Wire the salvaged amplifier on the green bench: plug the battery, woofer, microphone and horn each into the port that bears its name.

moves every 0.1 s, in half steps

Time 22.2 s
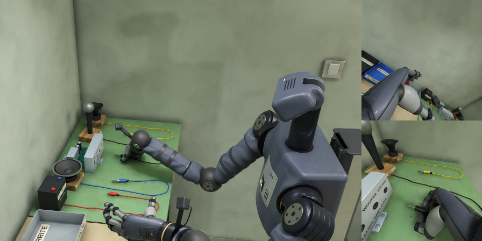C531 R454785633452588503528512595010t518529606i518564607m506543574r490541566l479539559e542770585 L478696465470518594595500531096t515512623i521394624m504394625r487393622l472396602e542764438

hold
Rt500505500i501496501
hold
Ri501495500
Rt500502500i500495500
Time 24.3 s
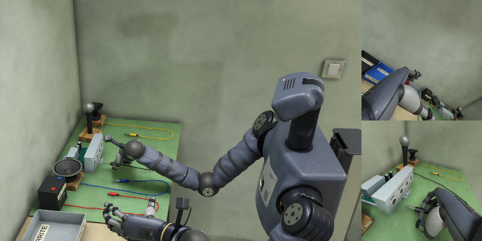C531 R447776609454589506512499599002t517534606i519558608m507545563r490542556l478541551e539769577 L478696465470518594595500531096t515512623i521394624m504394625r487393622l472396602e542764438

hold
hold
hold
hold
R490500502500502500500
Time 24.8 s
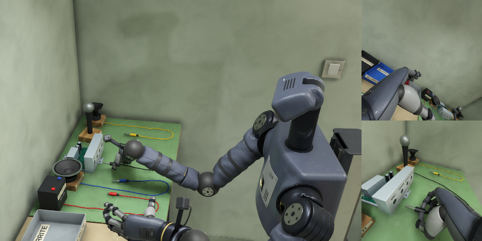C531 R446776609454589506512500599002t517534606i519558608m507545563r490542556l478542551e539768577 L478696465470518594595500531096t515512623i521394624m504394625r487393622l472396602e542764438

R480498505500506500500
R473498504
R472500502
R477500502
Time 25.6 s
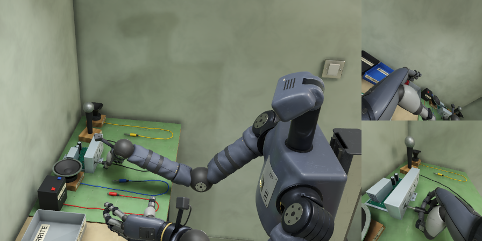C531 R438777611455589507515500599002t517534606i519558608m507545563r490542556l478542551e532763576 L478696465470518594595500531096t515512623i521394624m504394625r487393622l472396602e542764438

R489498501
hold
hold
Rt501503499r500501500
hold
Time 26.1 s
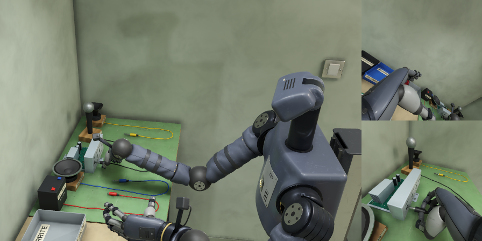C531 R436776611454589507515500599002t517534606i519558608m507545563r490542556l478542551e531762576 L478696465470518594595500531096t515512623i521394624m504394625r487393622l472396602e542764438

R498500501t501505498i501494496m500500501
R491500500t501510495i502489493m500500502r500500501l501499501
R485500500t501516492i503485490m500500501
R480500500t502516492
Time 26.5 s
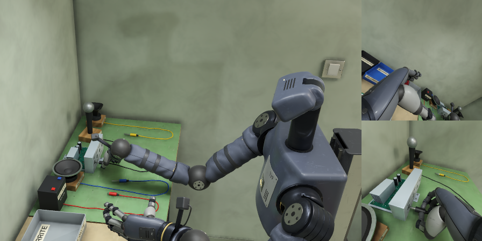C531 R435776611455589507515500599002t517534606i518557607m507545564r490543557l478541552e530761576 L478696465470518594595500531096t515512623i521394624m504394625r487393622l472396602e542764438

R476498500t503519490i504482488m500500499r500500499l500501500
R474500501t504521487i504479485l500501499
R474498501t505524484i505477482
R471498500t507526482i506474479
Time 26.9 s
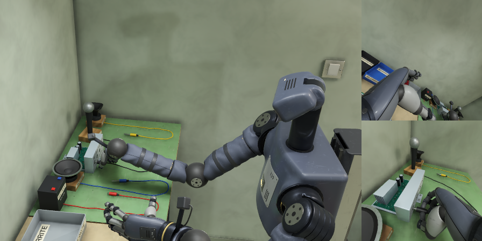C531 R432777611455589507515500599001t514535605i519558608m507545563r490543556l478542551e527758576 L479696465470518594595500531096t515512623i521394624m504394625r487393622l472396602e542764438

R471498500t508529479i507472475
R471496500t508530477
R477496502
R483496501
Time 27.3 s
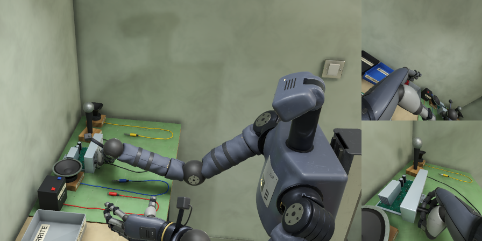C531 R429777611455589507515500599000t513537605i518559608m507545563r490543556l478542551e525755576 L478696465470518594595500531096t515512623i521394624m504394625r487393622l472396602e542764438

hold
R493496503
R499496503
R503496503
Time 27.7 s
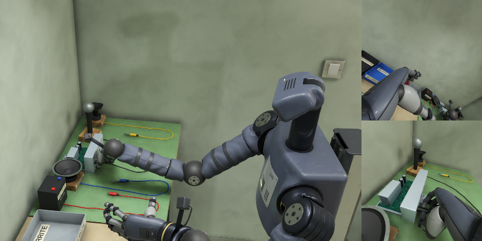C531 R429777611455589507515500599000t513537605i518559608m507545563r490543556l478542551e525756576 L478696465470518594595500531096t515512623i521394624m504394625r487393622l472396602e542764438

R508496503
hold
R506496504
L503498501
hold
Rt506523483i506476482
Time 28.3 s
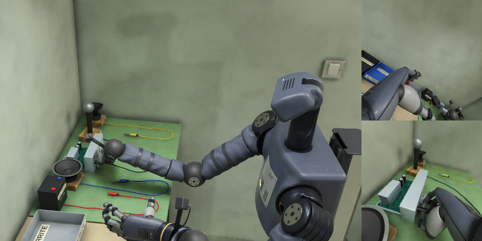C531 R429777611455589507514500599000t514537605i518559608m507545563r490543556l478542551e526757576 L477696465470518594595500531096t515512623i521394624m504394625r487393622l472396602e542764438

R503498503t502509495i502490495
R501500502t500499500i500501500
R500500500t500498500i500502500
R499502498t500497500i499504500 L500500500
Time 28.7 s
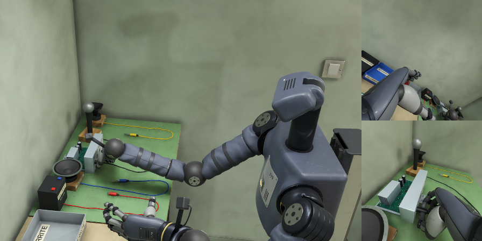C531 R430776611454589507515500599002t514535606i519559608m507545563r490543556l478542551e526756576 L478696465470518594595500531096t515512623i521394624m504394625r487393622l472396602e542764438

Rt500497500i499504500
R500500500t501494500i499505500m500499505r500500503l500498504
R504488500t502496501i499503500m500500506r500499504l500499503e502500508
R512472501i500501500m500500506r500498507l501498506
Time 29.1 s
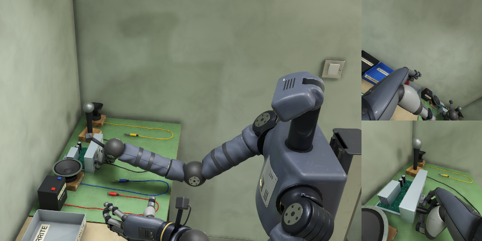C531 R430777611454589507515500599009t515530606i517564608m507544566r490542558l478541553e526756576 L478696465470518594595500531096t515512623i521394624m504394625r487393622l472396602e542764438

R522452510t502500500m500500506l500500503
R533442524m500499505r500501503l500500503
R542460558496500500500r500500502l500500502
R549488586494500501500r500500502
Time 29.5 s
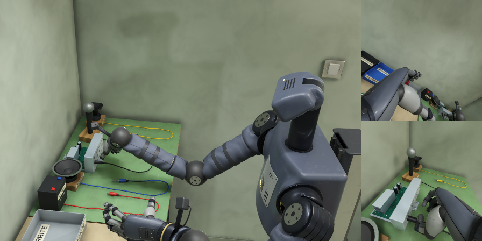C531 R436766617454589506515501599010t517529606i518565608m507543573r490541564l478540558e528758580 L478696465470518594595500531096t515512623i521394624m504394625r487393622l472396602e542764438

R550502603494500501500r500499502
R548504603494500501500l501500501
R548504603495500503500e522512538
R549504601495500503500r500500501e515508522
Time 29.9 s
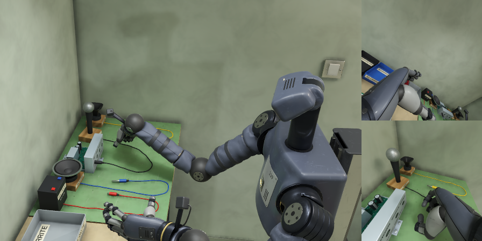C531 R445767636454589502515505599010t517529606i518565608m507543574r490540565l479540559e533762589 L478696465470518594595500531096t515512623i521394624m504394625r487393622l472396602e542764438

R549504601494500501500l500499501e508502516
R549506601494500501500e499496512
R548506603494500501500e489488505
R546510600496500502500e481482502
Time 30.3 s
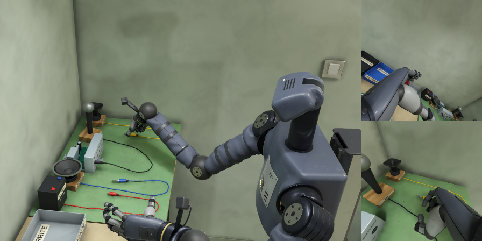C531 R456768657453588497514510598010t517529606i518565608m507543574r490540566l478539560e533761592 L478696465470518594595500531096t515512623i521394624m504394625r487393622l472396602e542764438

R541526583498500501500e485484500
R530544561e495494504
R520548539e500500500
R512540525500502500500e497500493
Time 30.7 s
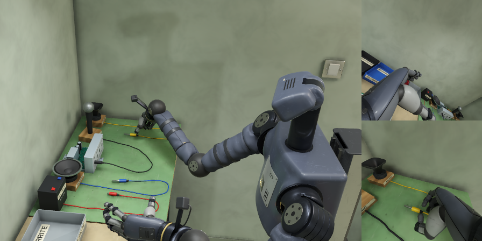C531 R464776674452588495513512598010t517529606i518565608m507543574r490540566l478539560e531759593 L478696465470518594595500531096t515512623i521394624m504394625r487393622l472396602e542764438

R505522511e495498494
hold
R499500498
hold
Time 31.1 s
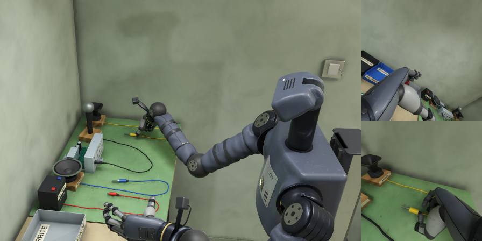C531 R464778676452588496514513598010t517529606i518565608m507543574r490540566l478539560e531759592 L478696465470518594595500531096t515512623i521394624m504394625r487393622l472396602e542764438

hold
R496504500
R488510499
R485516500502500499500
